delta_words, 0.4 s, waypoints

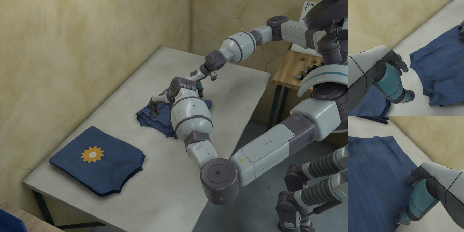R 72 1164 1483, -3 100 0, -99 -3 10, 93, tips 22 2 154, 30 115 155, 6 115 154. L -58 1054 1203, -1 100 1, 82 1 -58, 58, tips 22 -19 154, 30 -98 155, 5 -97 154. Base. Camera 1989, -1 66 75, 100 1 0

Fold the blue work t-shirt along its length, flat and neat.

R right 1 down 6 tipright 1 close 1t500500500i500498501m500499501 L right 2 up 2 near 9 cw 1 open 1t500500500i500500500m500500500 B500500500
